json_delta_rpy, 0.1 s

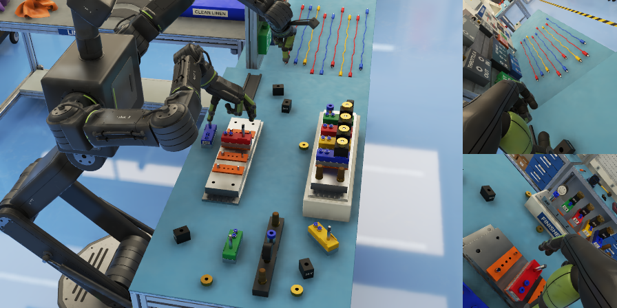R 393 34 124, 0 -3 -100, 97 25 -1, 96, tips 15 -11 123, 24 105 125, 6 105 125, -10 40 66, -22 39 60. L 508 389 131, 0 3 -100, -3 -100 -3, 24, tips 17 -20 106, 16 -74 107, 7 -44 74, -10 -40 66, -21 -39 60. Base. Camera 722 -1368 1122, -18 77 -62, 98 21 -3

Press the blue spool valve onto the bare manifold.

{"right": {"position": {"x": -8.3, "y": 4.3, "z": 0.6}, "rotation": {"roll": 0.1, "pitch": 0.1, "yaw": 8.0}}}
